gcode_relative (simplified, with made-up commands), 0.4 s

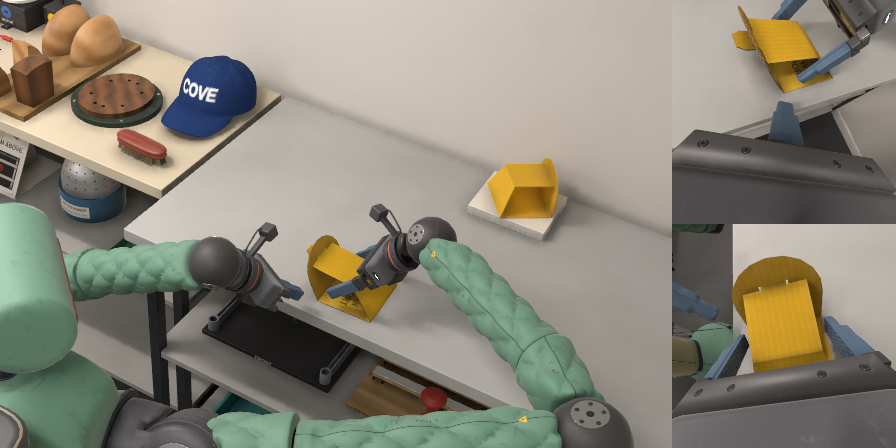R 648 -359 38, 18 69 -70, 97 -25 0, 106. L 563 -277 43, 53 -55 -64, -72 -69 0, 0. Camera -713 -557 1256, 77 13 -63, 22 -97 7

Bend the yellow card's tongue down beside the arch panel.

T1 G91 G1 X-3.0 Y-15.9 Z-17.9 A-2.6 B0.7 C0.6 S106.1
T2 G91 G1 X56.4 Y33.5 Z27.0 A-1.3 B-1.3 C-6.0 S0.0
